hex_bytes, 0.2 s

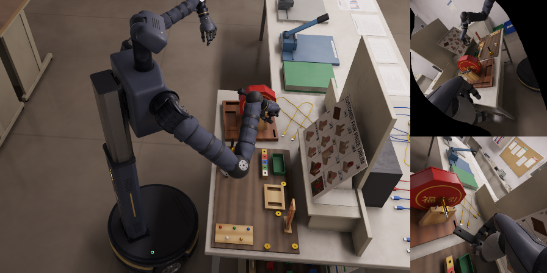R 321 1298 1356, 12 99 -1, 75 -8 66, 6, tips 15 32 124, 16 60 125, 7 45 64, -10 42 57, -22 41 52. L 27 1237 1900, -2 100 -6, -53 4 85, 15, tips 15 -26 124, 15 -69 126, 7 -44 74, -10 -40 66, -22 -39 59. Base. Camera 1535, 1 73 69, 100 -2 0

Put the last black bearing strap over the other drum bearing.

8E88B88377C67E0635FFF800800800800800800800800800800800800800800800800800800800800800D84800800800800800800800800800800800800800800800800800800
